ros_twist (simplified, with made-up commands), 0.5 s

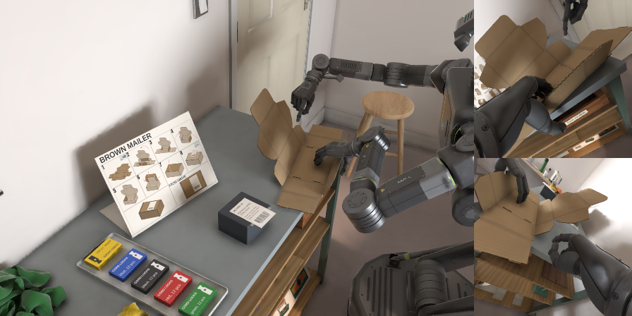R 559 -321 814, 10 26 -96, 33 90 28, 0, tips 33 78 95, 29 110 121, 5 40 64, -10 38 59, -22 38 55. L 412 -53 788, 19 -7 -98, -92 34 -20, 74, tips 15 -3 124, 21 -91 125, 4 -91 125, -13 -91 122, -28 -91 109. Base. Camera 388 1369 1831, 20 -78 -59, -97 -25 0

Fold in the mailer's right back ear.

right_twist: {linear: {x: -0.069, y: 0.081, z: 0.010}, angular: {x: -0.15, y: 0.06, z: -0.12}}
right_gripper: {position: 0.000}
right_thumb: {thumb_x: 0.000, thumb_y: 0.000, thumb_z: 0.000}
right_index: {index_x: 0.000, index_y: 0.000, index_z: 0.000}
right_middle: {middle_x: 0.000, middle_y: 0.000, middle_z: 0.000}
right_ring: {ring_x: 0.000, ring_y: 0.000, ring_z: 0.000}
right_little: {little_x: 0.000, little_y: 0.000, little_z: 0.000}
left_twist: {linear: {x: 0.000, y: 0.000, z: 0.000}, angular: {x: 0.00, y: 0.00, z: 0.00}}
left_gripper: {position: 0.070}
left_thumb: {thumb_x: 0.000, thumb_y: 0.000, thumb_z: 0.000}
left_index: {index_x: 0.000, index_y: 0.000, index_z: 0.000}
left_middle: {middle_x: 0.001, middle_y: 0.002, middle_z: -0.002}
left_ring: {ring_x: 0.000, ring_y: 0.000, ring_z: 0.000}
left_little: {little_x: 0.000, little_y: 0.000, little_z: 0.000}
cmd_vel: {linear: {x: 0.000, y: 0.000}, angular: {z: 0.000}}
